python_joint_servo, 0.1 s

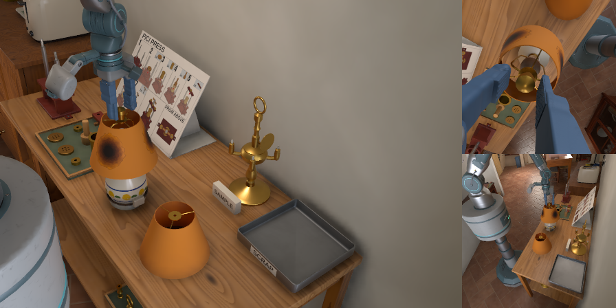R joints -21 40 113 -1 27 -69, 498 174 301, 0 0 -100, -100 -1 0, 42. Torso joints 414. Base. Camera -142 -660 948, 65 47 -59, 62 -78 7
arm.servo_j([-0.360, 0.693, 1.978, -0.014, 0.465, -1.210])
arm.gripper.move(0.042)
torso.move(0.414)
base.move(0.000, 0.000, 0.000)

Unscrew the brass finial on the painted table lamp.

arm.servo_j([-0.375, 0.703, 1.952, -0.006, 0.489, -0.686])
